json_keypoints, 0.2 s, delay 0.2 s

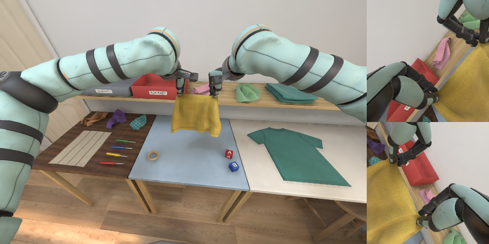R 546 -58 469, 21 0 -98, 89 41 19, 0, tips 13 29 105, 18 42 105, 2 39 105. L 546 63 469, 21 0 -98, -97 13 -21, 0, tips 13 -31 104, 18 -42 106, 4 -40 105. Base. Head 6 34. Camera 123 9 669, 77 8 -63, 10 -99 -1
{"right": {"points": [520.7, -57.3, 586.1, 536.6, -61.8, 466.8, 554.5, -53.5, 470.6], "thumb": [12.6, 28.9, 105.0], "index": [17.6, 41.6, 105.3], "middle": [1.9, 39.2, 105.4]}, "left": {"points": [520.3, 63.8, 586.5, 536.3, 64.7, 467.2, 555.7, 62.0, 471.4], "thumb": [13.2, -30.8, 104.5], "index": [18.1, -42.2, 105.5], "middle": [3.8, -39.8, 104.9]}, "base": [0.0, 0.0, 0.000], "head": [0.100, 0.599]}

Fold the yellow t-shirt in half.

{"right": {"points": [522.7, -57.2, 584.1, 538.4, -61.8, 464.8, 556.2, -53.5, 468.5], "thumb": [15.2, 53.5, 94.6], "index": [15.9, 26.4, 97.9], "middle": [4.6, 31.3, 100.8]}, "left": {"points": [522.3, 63.9, 584.6, 538.0, 64.8, 465.2, 557.4, 62.2, 469.4], "thumb": [15.7, -53.5, 94.3], "index": [16.5, -26.9, 98.5], "middle": [4.1, -33.3, 101.1]}, "base": [-0.1, 0.0, 0.000]}
